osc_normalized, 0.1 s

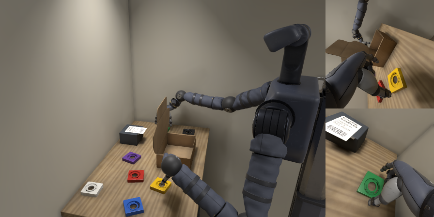R 739 -274 899, -2 16 -99, 99 16 0, 61, tips 15 -5 124, 15 98 125, 6 43 74, -10 41 66, -22 39 60. L 440 227 945, 47 -16 -87, -7 97 -21, 61, tips 15 5 124, 15 -99 125, 6 -44 74, -10 -40 66, -22 -39 60. Base. Camera 31 1006 1618, 45 -81 -39, -87 -48 0

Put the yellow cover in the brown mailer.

[0.000, 0.000, 0.000, 0.000, 0.000, 0.000, -0.26, 0.000, 0.000, 0.000, 0.000, 0.000, 0.000, 0.000, 0.000, 0.000, 0.000, 0.000, 0.000, 0.000, 0.000, 0.000, 0.024, -0.011, -0.075, 0.090, -0.041, -0.018, -0.26, 0.000, 0.000, 0.000, 0.000, 0.000, 0.000, 0.000, 0.000, 0.000, 0.000, 0.000, 0.000, 0.000, 0.000, 0.000, 0.000, 0.000, 0.000]
